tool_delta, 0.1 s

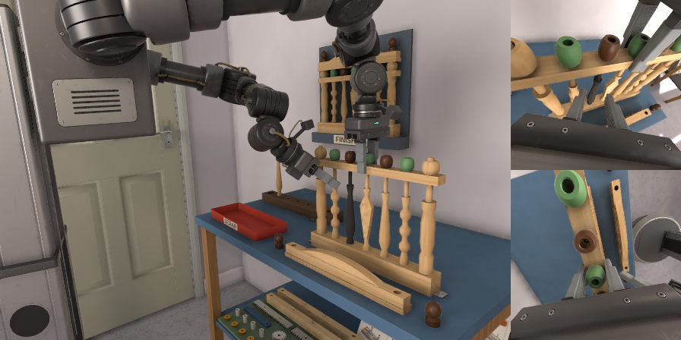R 261 177 833, 0 100 0, -82 0 -58, 30. L 182 218 868, 78 62 10, 12 0 -99, 34. Base. Camera 433, -1 20 98, 100 5 0

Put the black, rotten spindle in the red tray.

R500501477500500500470 L500500500 B500500500
